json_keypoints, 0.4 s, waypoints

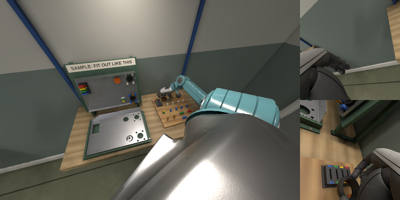R 358 -559 62, 0 -1 -100, 96 29 -1, 24, tips 17 20 107, 16 73 108, 6 45 63. L 362 302 255, 0 0 -100, -100 0 0, 96, tips 15 12 123, 21 -106 124, 4 -106 125. Base. Head -50 46. Camera 84 -61 633, 45 -53 -72, -76 -65 0
{"right": {"points": [358.4, -557.9, 181.7, 336.8, -565.0, 61.8, 379.2, -552.2, 61.5], "thumb": [17.3, 19.8, 106.6], "index": [16.4, 73.3, 107.9], "middle": [6.3, 44.9, 62.6]}, "left": {"points": [362.1, 302.4, 374.5, 303.8, 302.3, 254.7, 419.8, 302.3, 254.4], "thumb": [15.2, 12.0, 123.1], "index": [21.2, -105.7, 124.2], "middle": [4.1, -106.2, 125.3]}, "base": [0.0, 0.0, 0.000], "head": [-0.869, 0.804]}

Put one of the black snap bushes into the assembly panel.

{"right": {"points": [378.0, -458.8, 181.4, 365.1, -466.2, 61.5, 389.8, -451.2, 61.4], "thumb": [17.2, 30.8, 103.6], "index": [18.4, 61.3, 103.9], "middle": [6.3, 43.9, 62.9]}, "left": {"points": [362.1, 302.3, 374.6, 303.8, 302.2, 254.7, 419.8, 302.2, 254.4]}, "base": [-0.2, -0.1, 0.000]}
